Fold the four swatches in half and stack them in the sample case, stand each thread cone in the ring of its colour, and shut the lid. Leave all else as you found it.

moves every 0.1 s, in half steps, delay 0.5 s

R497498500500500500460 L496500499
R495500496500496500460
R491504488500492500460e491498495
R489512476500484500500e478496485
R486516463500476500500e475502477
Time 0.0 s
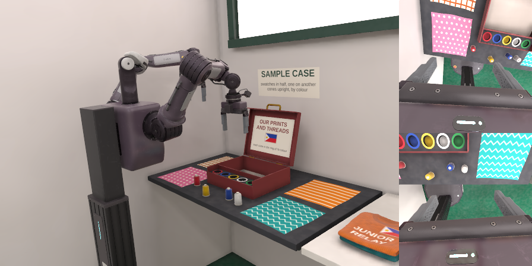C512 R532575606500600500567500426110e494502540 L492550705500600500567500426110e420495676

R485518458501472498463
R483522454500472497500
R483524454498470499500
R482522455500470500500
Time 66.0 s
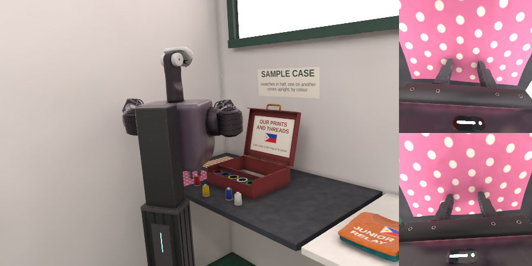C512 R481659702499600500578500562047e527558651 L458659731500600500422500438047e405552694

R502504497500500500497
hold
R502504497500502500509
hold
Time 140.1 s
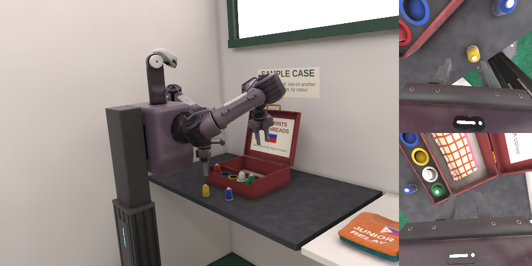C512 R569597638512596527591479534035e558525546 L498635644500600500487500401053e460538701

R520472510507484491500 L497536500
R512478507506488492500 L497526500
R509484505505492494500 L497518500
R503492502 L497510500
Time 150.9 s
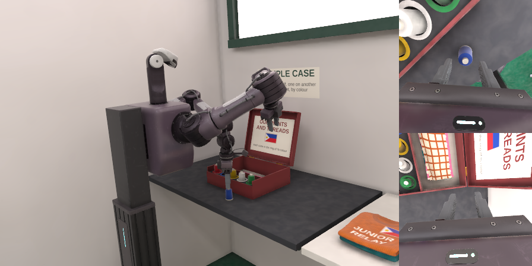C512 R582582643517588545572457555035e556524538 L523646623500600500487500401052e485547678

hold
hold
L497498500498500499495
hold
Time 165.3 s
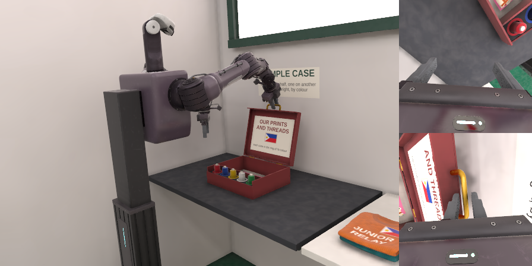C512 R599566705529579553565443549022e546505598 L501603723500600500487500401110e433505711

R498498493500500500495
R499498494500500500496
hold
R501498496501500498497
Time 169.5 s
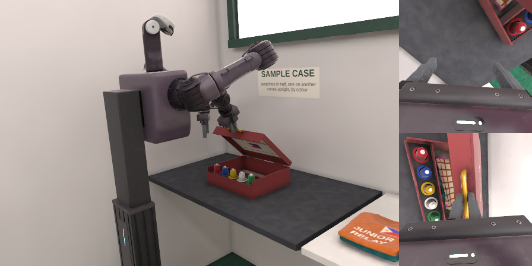C512 R537586658530579553565442550010e558497569 L501603723500600500487500401110e433505711

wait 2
R495504493
R487514487
R479526481
R473538479
R469548475
R467556474e502530530
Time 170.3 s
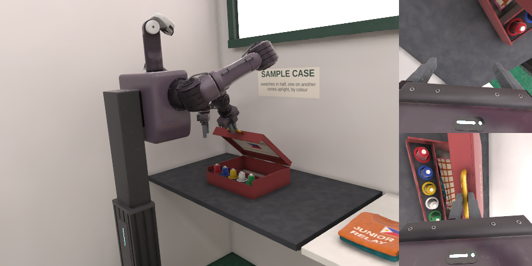C512 R536586657530580553565443550010e558497569 L501603723500600500487500401110e433505711

R469560475e501532531
R470562476e500538533
R475562477e500544528
R478564480e500546526
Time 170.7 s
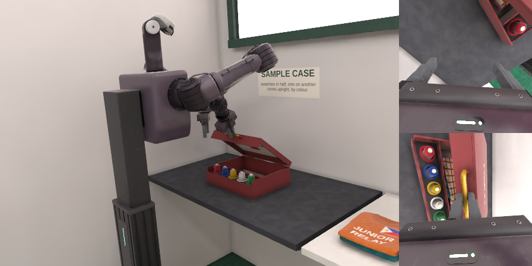C512 R532592654530580553565443550010e558500572 L501603723500600500487500401110e433505711

R481564482e501548518
R484560485e499544517
R487556487e498538516
R489552489e496534512
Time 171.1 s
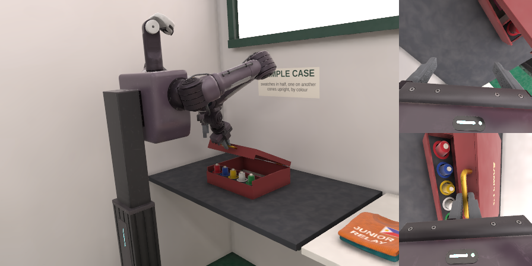C512 R525607649530579553565442550010e558509582 L501603723500600500487500401110e433505711

R492546491
R493540492e502532501
R495532493e503532492
R497526495e506528489
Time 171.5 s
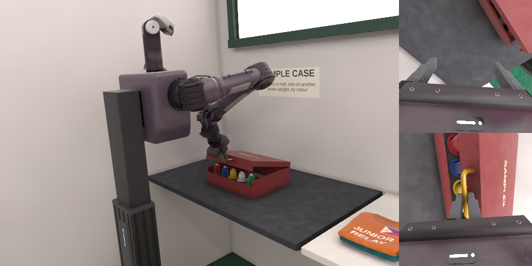C512 R521620646530579553565442550010e558517586 L501603723500600500487500401110e433505711

R498518496e507522488
R498514496e506518489
R498510496e505514491
R498508496e505512491
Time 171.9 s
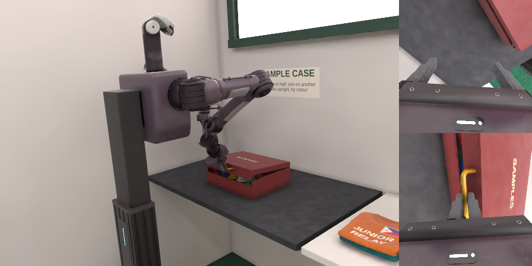C512 R520631645530579553564442550010e557525588 L501603723500600500487500401110e433505711

Re503506492
hold
hold
R500498497502502501500
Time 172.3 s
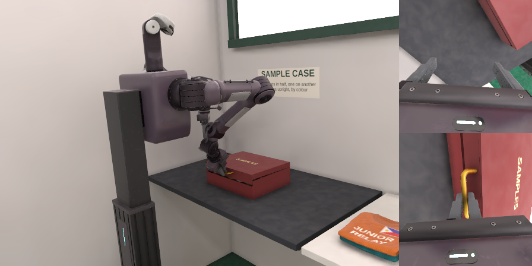C512 R519636645530579553565442550010e558531586 L501603723500600500487500401110e433505711

hold
hold
R500500497
hold
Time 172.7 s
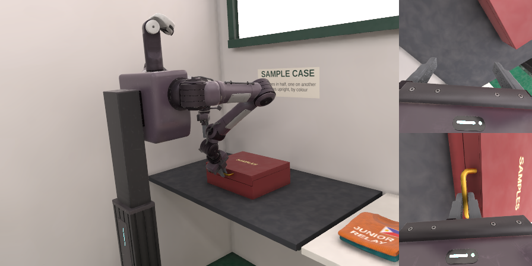C512 R519637644530580553565443550010e558532585 L501603723500600500487500401110e433505711

R500500497
R500500497
hold
hold
R500500497502502501510
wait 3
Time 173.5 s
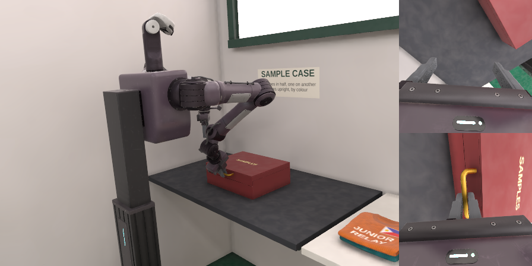C512 R519637644530579553565442550010e558532585 L501603723500600500487500401110e433505711

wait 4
R500498497500500500500
hold
hold
R493490492
R490480484500500500540
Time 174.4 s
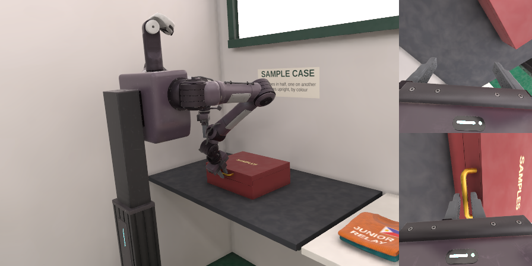C512 R519638644530579553565443549020e558533585 L501603723500600500487500401110e433505711

R489468476500500500540
R490458471499500502540
R493448467495500506540e517478465
R499442463493500509540e518466458
R504442462491500511540e515458448
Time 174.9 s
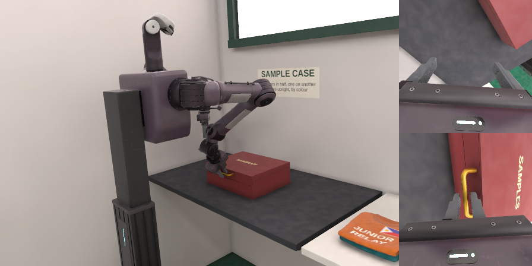C512 R519636644530580553565443550020e558533585 L501603723500600500487500401110e433505711

R509444463491500511540e515452443
R516448464493500509540e514452434
R524454466494500508540e510456423
R530456465497500508539e507462411
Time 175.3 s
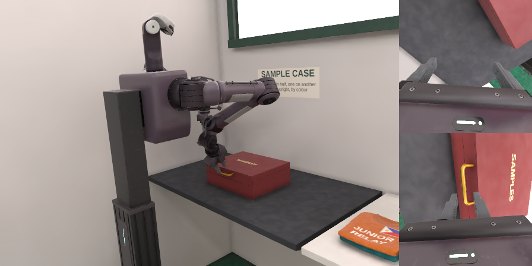C512 R517625636526582550567447552045e562528576 L501603723500600500487500401110e433505711

R534456463495500506500
R541460461495500506500
R544464461495500506500
R544468463495500506500
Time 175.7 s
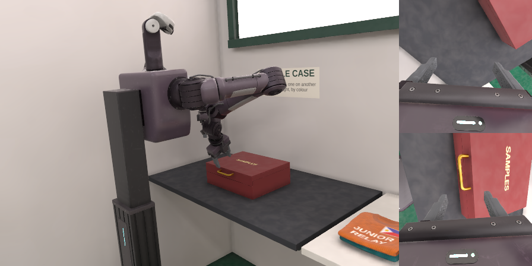C512 R520615629520587546571455554078e565521566 L501603723500600500487499401110e433505711

R543474468495500506500
R537482476496500505500
R526488483
R512494491
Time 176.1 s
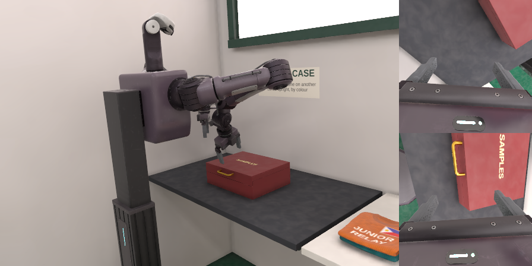C512 R528606622516589543573460556110e565513545 L501603723500600500487500401110e433505711

hold
hold
hold
hold
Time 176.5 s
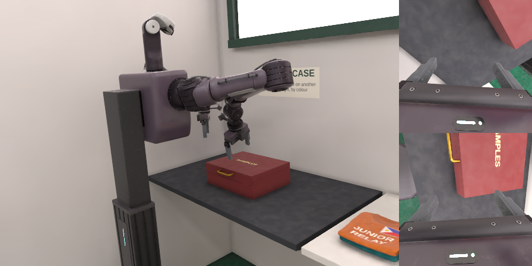C512 R538600615511591540574465557110e560514523 L502603723500600500487500401110e433505711

hold
R497500500
hold
hold
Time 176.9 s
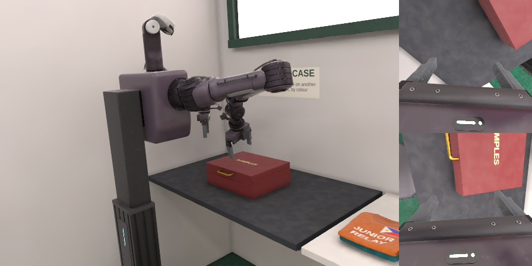C512 R538600615512591540574465557110e560514523 L502603723500600500487500401110e433505711

hold
hold
hold
hold
hold
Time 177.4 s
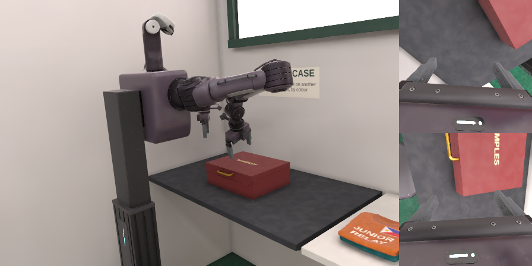C512 R538600615512591540574465557110e560514523 L502603723500600500487500401110e433505711

hold
hold
hold
hold
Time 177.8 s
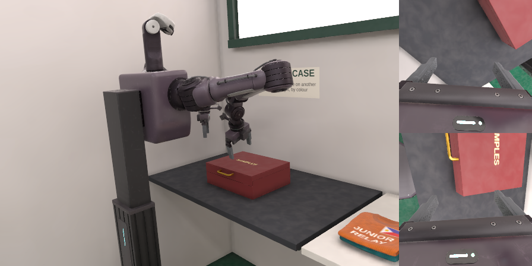C512 R538600615512591540574465557110e560514523 L502603723500600500487500401110e433505711

hold
hold
hold
hold
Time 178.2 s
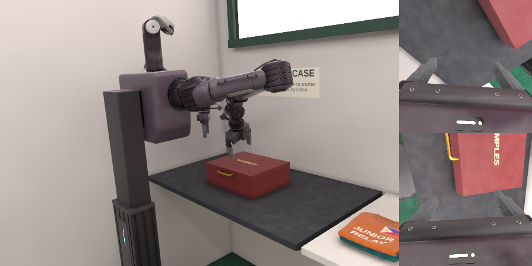C512 R538600615512591540574465557110e560514523 L502603723500600500487500401110e433505711

done
